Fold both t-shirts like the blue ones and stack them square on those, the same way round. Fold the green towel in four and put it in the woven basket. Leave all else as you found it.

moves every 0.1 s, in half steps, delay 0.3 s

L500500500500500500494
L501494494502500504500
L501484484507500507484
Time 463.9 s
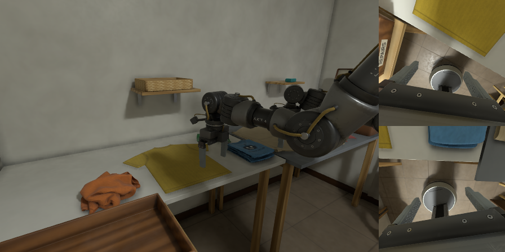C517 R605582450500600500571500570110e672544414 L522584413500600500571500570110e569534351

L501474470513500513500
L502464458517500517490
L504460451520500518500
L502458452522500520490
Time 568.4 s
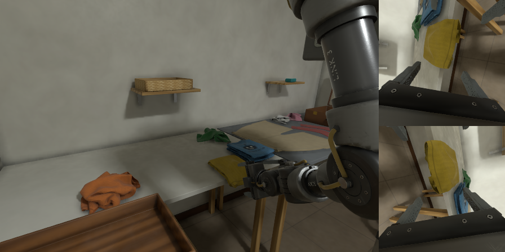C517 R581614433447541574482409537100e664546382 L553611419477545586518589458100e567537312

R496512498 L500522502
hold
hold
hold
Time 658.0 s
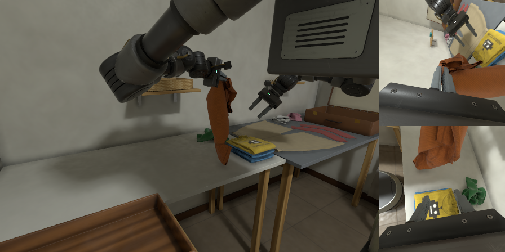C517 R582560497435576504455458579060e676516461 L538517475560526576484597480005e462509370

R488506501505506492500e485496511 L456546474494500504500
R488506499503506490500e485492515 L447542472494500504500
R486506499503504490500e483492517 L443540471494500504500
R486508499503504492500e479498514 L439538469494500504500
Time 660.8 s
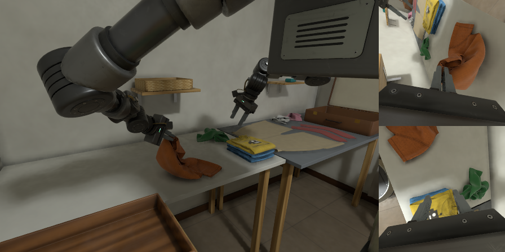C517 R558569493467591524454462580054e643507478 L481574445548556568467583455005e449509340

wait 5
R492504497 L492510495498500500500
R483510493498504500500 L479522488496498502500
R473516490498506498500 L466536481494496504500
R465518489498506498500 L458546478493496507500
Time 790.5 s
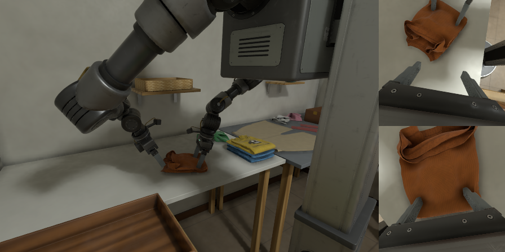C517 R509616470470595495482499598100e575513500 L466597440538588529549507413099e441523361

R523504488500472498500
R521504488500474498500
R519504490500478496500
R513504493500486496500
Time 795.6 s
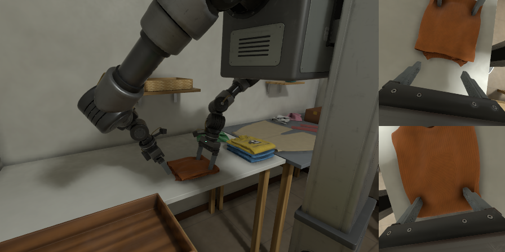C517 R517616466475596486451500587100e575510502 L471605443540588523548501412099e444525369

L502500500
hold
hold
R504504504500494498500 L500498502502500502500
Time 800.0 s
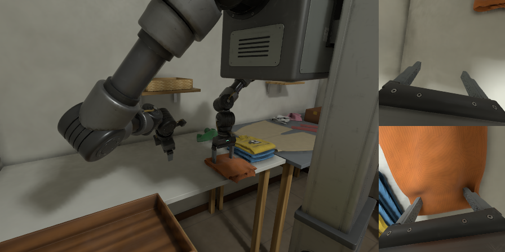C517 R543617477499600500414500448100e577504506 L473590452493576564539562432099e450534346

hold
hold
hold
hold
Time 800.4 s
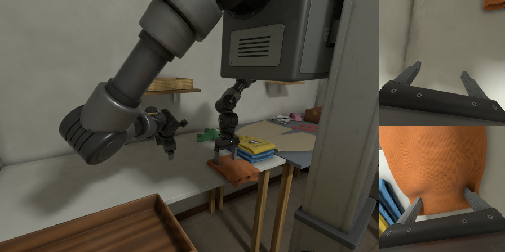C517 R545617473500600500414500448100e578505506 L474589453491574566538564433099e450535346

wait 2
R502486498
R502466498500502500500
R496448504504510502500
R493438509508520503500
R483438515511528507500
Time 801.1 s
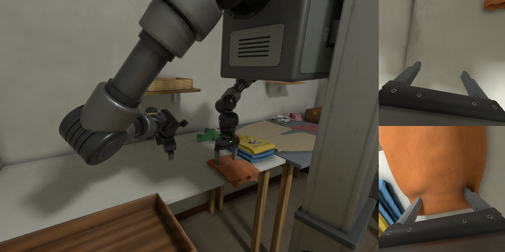C517 R545615473500600500414500448100e578503507 L474589453491574566538564433099e450535346

R478448520511532509500
R474462522507534511500e501476510
R474474520501534514500
R473482518497532514500
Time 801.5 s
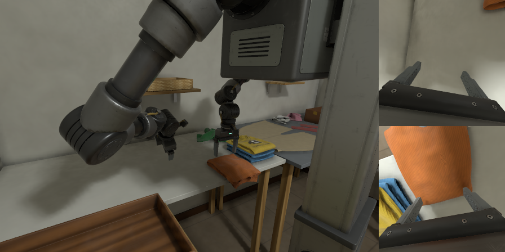C517 R543603475496600506408499462100e578497510 L474589453491574566538564433099e450535346

R475484518497532516500
R475484518498532518500
R473486516498534518500
R473486516497532516500
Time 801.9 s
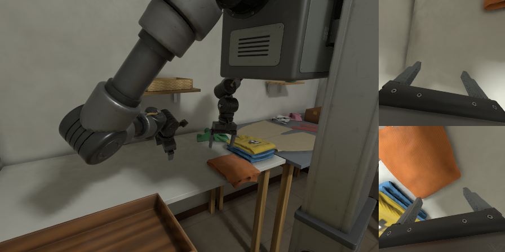C517 R537598479489599508402490484100e582495512 L474589453491574566538564433099e451534346

R469486519498532518500
R471488519496532518500
R471490517496534518500
R471492515498534518500e510506501
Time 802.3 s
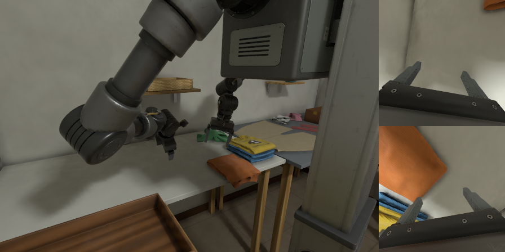C517 R532595483479597511403478508100e587496514 L474589453491574566538564433099e451534346

R469492517498532518500
R467492517498532518500
R467492515497532516500
R467494515497532516500
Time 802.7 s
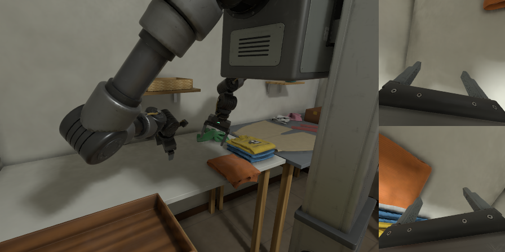C517 R526593486469594515411466531100e590497514 L474589453491574566538564433099e450534346

R467496515498532518500
R465496515498534518500
R467498513496532518500
R471498511497524514500
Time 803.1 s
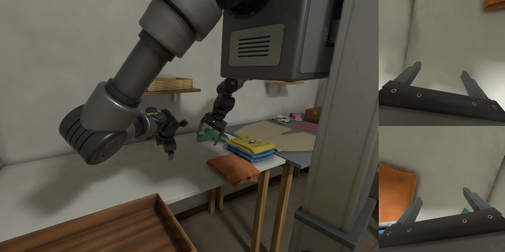C517 R519591490462590520425457550100e591501513 L474589453491574566538564433099e450534346

R483500508499518510500
R488498503
hold
R500500500500500500500
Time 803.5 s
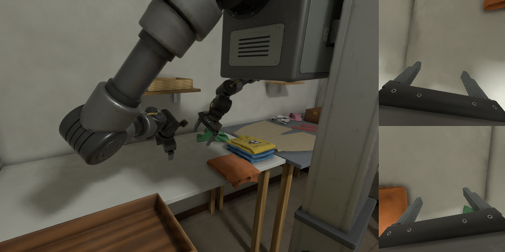C517 R513591492457586527442451565100e591505511 L474589453491574566538564433099e450534346

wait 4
R498500500
hold
hold
R500500500
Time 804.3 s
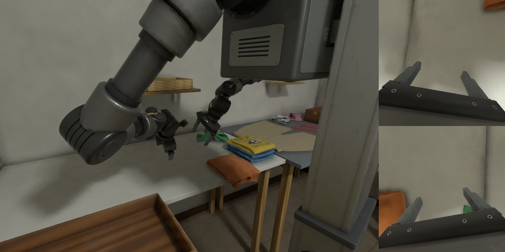C517 R512591492457586528444450567100e591505511 L474589453491574566538564433099e450534346

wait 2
Re508510497
Re527534488
Re544556476
Re547564468
Re545564462
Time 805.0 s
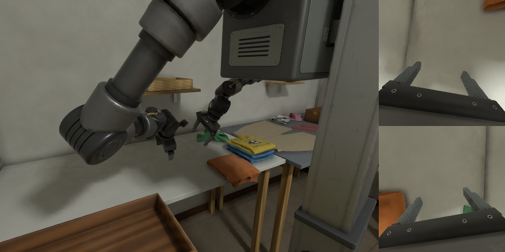C517 R512591492457586528444450567100e592508510 L474589453491574566538564433099e450535346

Re541564458
Re536562453
Re532560449
Re529560445
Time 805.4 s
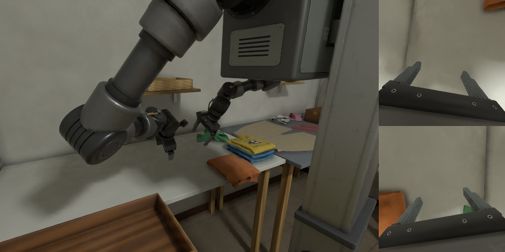C517 R512591492457586527444451567100e601521502 L474589453491574566538564433099e451534346

R498498500e525558442
Re523556438
Re518552434
Re517560420
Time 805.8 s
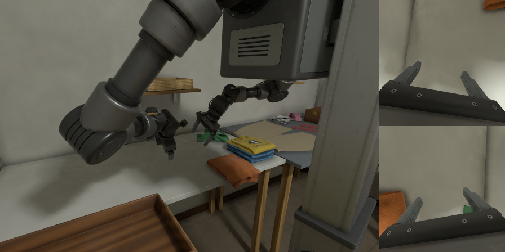C517 R512591492457586527444451567100e607533491 L474589453491574566538564433099e450534346

R500500500e521578390
Re515566396
R500496502e505532439
Re503518466
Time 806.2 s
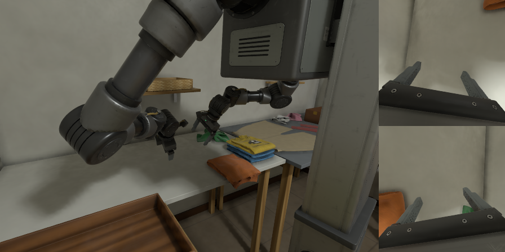C517 R511591493457586527444451567100e609543477 L473590453491574566538564433099e450534346

hold
hold
hold
hold
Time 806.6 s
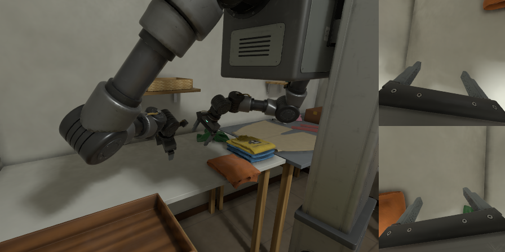C517 R512591492457586527444451567100e610547469 L474589453491574566538564433099e451534346

B500500501
B499500506
R500500500 B497500516
B495500528
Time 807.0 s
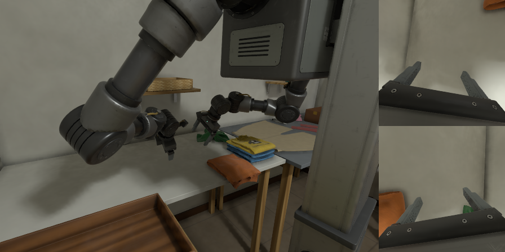C517 R512591493457586528444450567100e610547469 L474589453491574566538564433099e451534346

R500498496 B493500539
L500498496 B491500549
R498498496 L500500496 B490499557
B488499565
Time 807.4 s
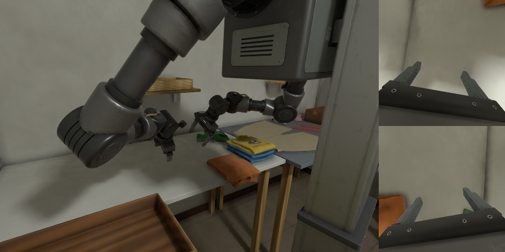C517 R506591488455586525441450564100e604547470 L470589446487574566541564435099e454534336

L500500498500498500500 B487499572
B486499576
B485499581
R500500498 B485499582
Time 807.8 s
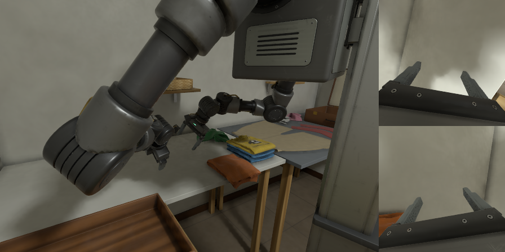C517 R491591472452586517431451553100e589547471 L462589424476574562552564443099e466534311

B485499583
L500500500 B485499583
B485499579
B486499575
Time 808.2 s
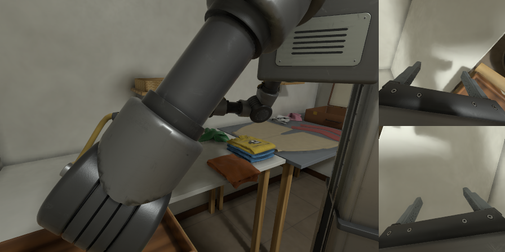C517 R474591445449586506420450535100e570547468 L458589393462574555564564457099e489534284

B487499571
B489499565
R500500502 L500500502 B490499555
B492499546
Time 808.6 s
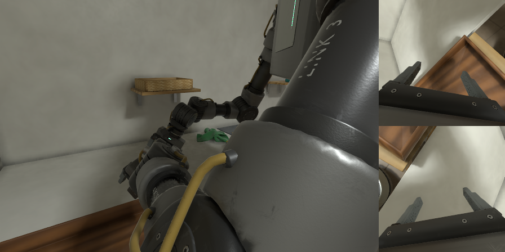C517 R465591417449586494415450516100e554547461 L461589362451574545572564473099e515534263

R500500504 B493499536
B495500525
L498500504 B497500515
R500500504 L498500504498502500500 B499500503
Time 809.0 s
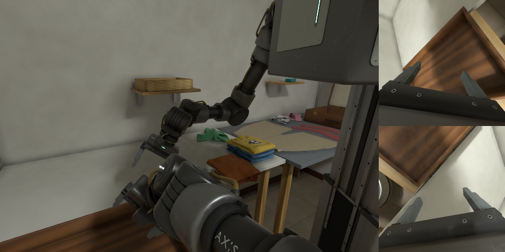C517 R462591398451586486413450503100e544547455 L467589343444574537575564484099e533534254

B499500493
L498500500500500500500 B498500483
B496500473
L502498502 B495500463
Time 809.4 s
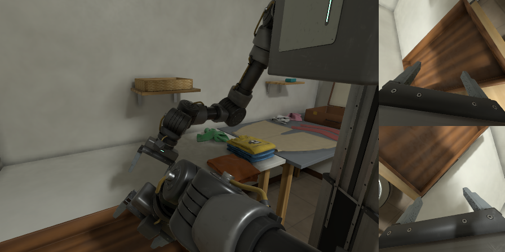C517 R463591394451586485413450500100e544547454 L469589339443574535575564486099e536534253

B494500454
R502500502 B492500447
L500500502 B491500440
R502500502 L500500502 B490500432
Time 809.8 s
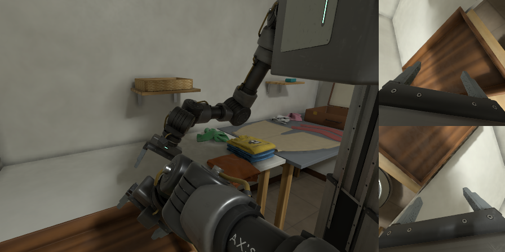C517 R467591404450586489413450507100e555547459 L469589349446574540574564480099e527535259

R502498502 B489500427
B488500422
B488501418
R500500500500502500500 B488501414
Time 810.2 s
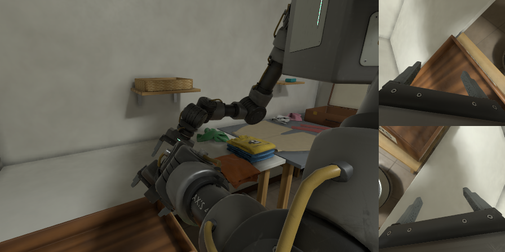C517 R480591426449586498416451522100e577547464 L472589372454574549569564467099e513535273

L502500502 B488501414
B487501414
L502500500500502500500 B487501414
B487501415
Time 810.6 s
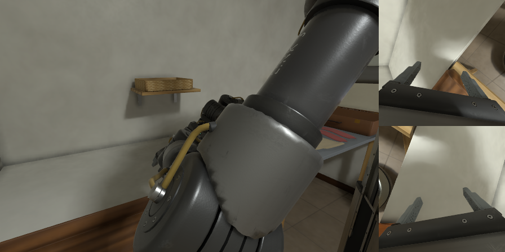C517 R503591450450586510424451542100e606547464 L482589399467574558560564452099e498535294

B488501417
B489501423
B489501427
L498500498 B490500434
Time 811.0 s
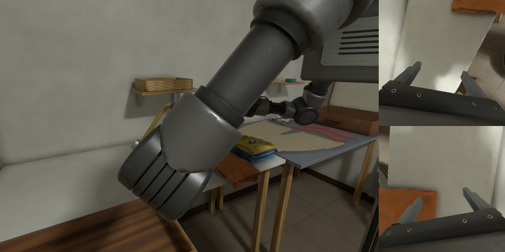C517 R531591469454586522436450559100e635547457 L499589424482574564546564439099e489535318

B491500441
B492500449
B493500456
R498500500 L498500500 B495500465
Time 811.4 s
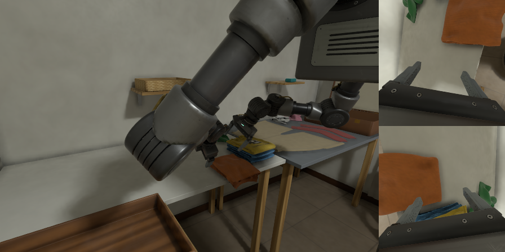C517 R558591478459586531450450571100e656547447 L517589442495574567532564431099e486535338

L498500500500498500500 B497500475
B498500485
R496500498500498500500 L498500498
hold
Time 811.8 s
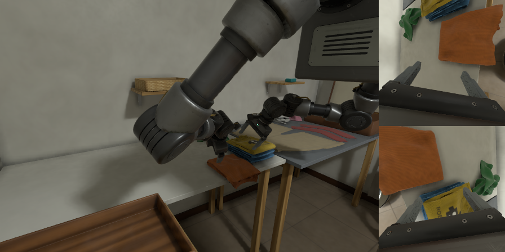C517 R574591482463586535458450576100e667547440 L529589450503574567524564427099e486535350

hold
hold
hold
R502500498 L502500498
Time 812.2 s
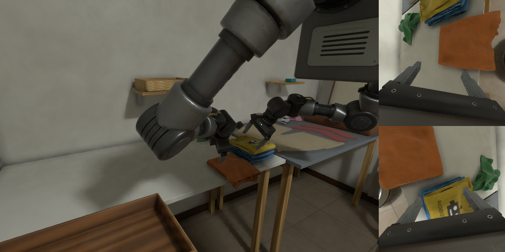C517 R576591482463586536459450577100e667547439 L531589451504574567523564427099e486535351

R509500485502498504500 L507500487502496500500
R515500469505494510500 L516502475506492501500
R524502450509490515500 L526504458510488503500
R529502437512488521500 L534506447512484503500
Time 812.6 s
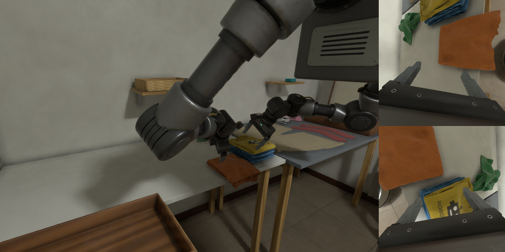C517 R576591481463586536459450577100e669547439 L531589450504574567523564427099e487535350

R530504431512488523500 L533508445512482503500
R524504434512488523500 L530512447512482505500
R521508438512488521500 L528516449512484505500
R517510442514490519500 L528522451512486505500
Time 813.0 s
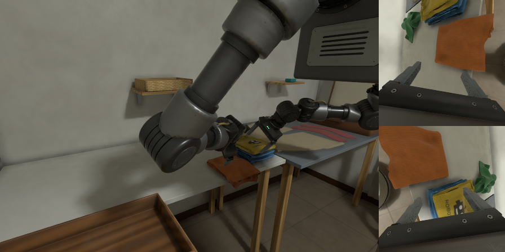C517 R581591471451578538460441570100e686544437 L536590442497570572529569434099e493541340

R515516441515496513500 L532526453511490507500
R511524437515502507500 L536530455509494509500
R508536435514506505500 L540538456509494509500
R505544435516508503500 L541544460509494509500
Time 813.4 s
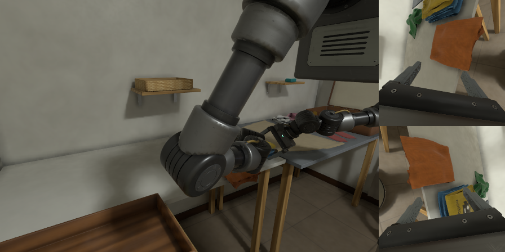C517 R585593458438567540464430562100e696545427 L542594432488564576533575443099e506547332

R499550442516508503500 L537548469507496509500e557518487
R494552448516506503500 L532548477507496507500e550514496
R489554461514506503500 L525550488507496507500
R483556471514508503500 L520554494507494507500
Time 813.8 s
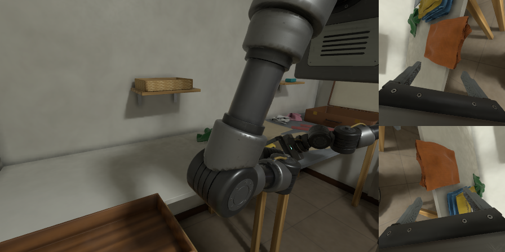C517 R587601445437561549468423555100e693550410 L550602423481558579530580448099e519552327

R482562479514512501500 L514558499507494507500
R483562483514512499500 L512558501507494507500
R485554487512510499500 L508550503504496506500
R489538491508508499500 L506536501502496504500
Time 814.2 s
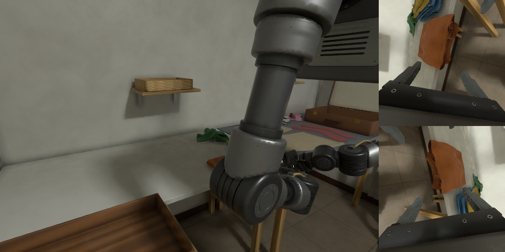C517 R584612438439554558473417548100e683553399 L555613421475553581527584453099e529554328

R494520495 L502518502
hold
L500500500
hold
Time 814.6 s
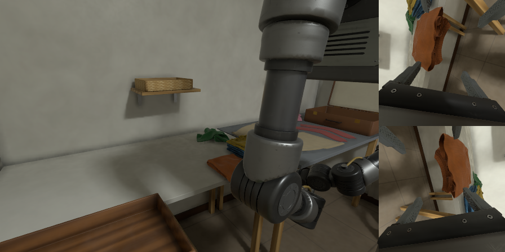C517 R581622435443549566475413543100e673555392 L557622421471549582525587457099e537556331

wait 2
R497498508502500500503 L497500508502500502503
R491498517504500502505 L492500519502500504506
R484496527506500503500 L488500529504500504500
R481496532506500503508 L485502535506500503503
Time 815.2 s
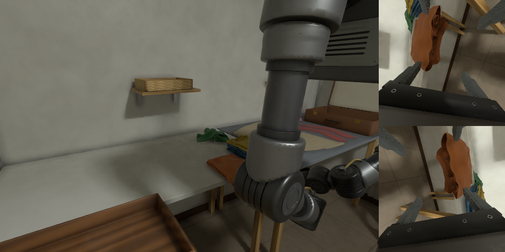C517 R581622435443549566475413544100e673555393 L556622421471549582525587457099e537556331

R477494536508500505500 L481502536508500503500
R479496534508500505500 L481500536508500505500
R479494534506500503500 L481498536506500505500
R479494534504500504500 L483498536506500503500
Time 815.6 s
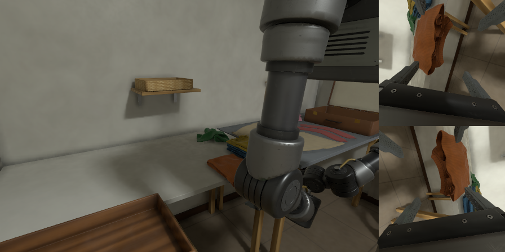C517 R578621441442545568477411540108e669556395 L554622427469545584523589460108e538556336

R481496536504500502500 L479498536e491498531
R481496538 L481496536
R481492536 L479492536
R481490534 L481492532
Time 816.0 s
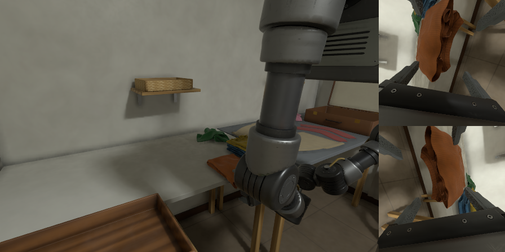C517 R573620448441540570480409536108e664556399 L550622435468540586520591465108e539556342

R484490525 L484490525
R489490517500500500492 L491490517500500500492
R495484508 L495486508
R500482502500500500478 L498480502500500500483
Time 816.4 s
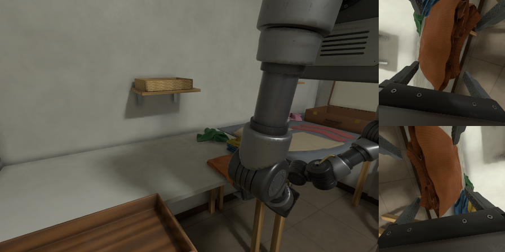C517 R570619455441540570480409535108e661556403 L546621442468540586520591465108e536555346

R502480498 L500476498
R503482494500500500483 L503474494500500500484
R503486494 L503478494
R503492494500500500483 L503484494500500500484
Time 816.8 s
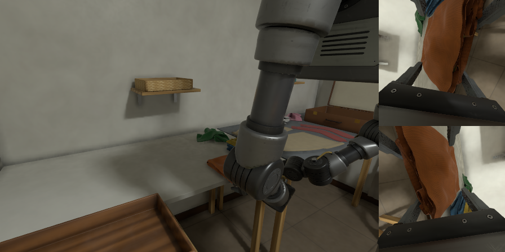C517 R569616457441540570480409535086e663556404 L545617443468540586520591465085e533555345

R503500494 L503494494
R503504494500500500486 L503500494500500500486
R503508494 L503506494
R501510494500500500489 L503510494500500500488
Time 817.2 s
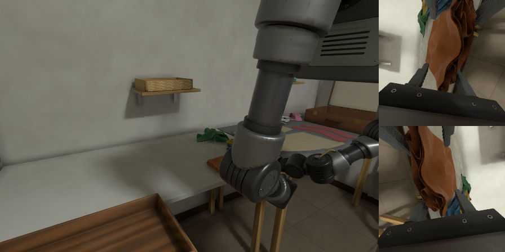C517 R569613455441540570480409535055e665556403 L546613442468540586520591465055e532555343

R503512494 L503514494
R503512494500500500490 L503514494500500500490
R503512494 L504512496
R502512496500500500490 L504510496500500500490
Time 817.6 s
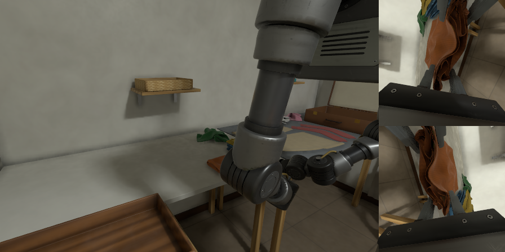C517 R570615454441540570479409535031e664556402 L546615441468540586520591465030e533555343

R504512496 L502510496
R504512496500500500497 L504510496
L502508498
hold
